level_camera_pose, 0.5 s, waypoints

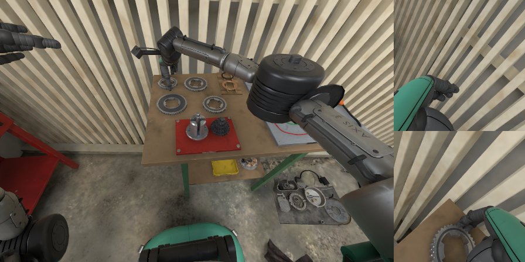R -118 363 545, 0 100 0, -32 0 95, 77, tips 16 3 125, 24 94 126, 6 94 125, -9 40 60, -21 40 54. L -318 119 315, 46 34 82, 87 -2 -49, 96, tips 15 12 123, 21 -106 124, 4 -106 125, -13 -107 122, -28 -104 102. Base. Camera 1198, 3 80 60, 100 -3 0
R470591386500600500468500595077t500500500i500500500m500500500r500500500l500500500 L421530329546534582587498451096t500500500i500500500m500500500r500500500l500500500 B500500500

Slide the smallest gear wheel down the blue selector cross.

R470586386500600500468500595062t500521500i500492501m500486499r499501496l500502497
